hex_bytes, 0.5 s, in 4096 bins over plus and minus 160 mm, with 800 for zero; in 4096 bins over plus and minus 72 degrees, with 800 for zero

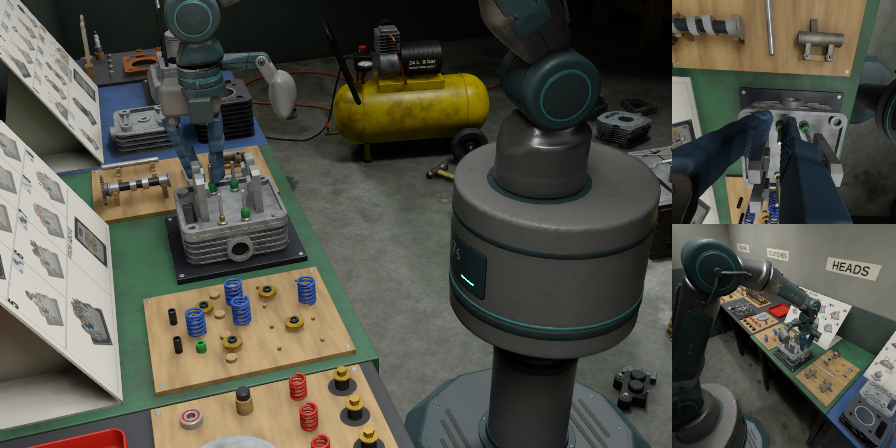R -210 548 1094, 0 100 0, 100 0 4, 16. Base. Camera 635, -2 51 86, 100 4 0

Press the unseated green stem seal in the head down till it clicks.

8018098E6800800800D23800800800
